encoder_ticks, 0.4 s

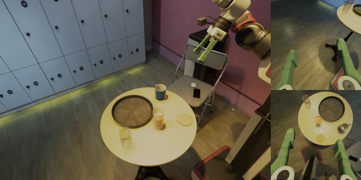R joints 34 123 143 -73 76 95, 283 -284 1264, 48 -16 -86, -59 -79 -18, 100. L joints 4 38 70 -79 56 -65, 480 297 961, 61 -62 -50, -56 -78 28, 100. Torso joints 870. Camera 785 139 1620, -31 -69 -66, -88 47 -8
2434,3448,3671,1223,2915,3130,100,2098,2483,2842,1148,2682,1311,100,870

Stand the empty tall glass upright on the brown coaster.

2451,3444,3662,1235,2931,3121,100,2096,2490,2855,1148,2681,1325,100,826
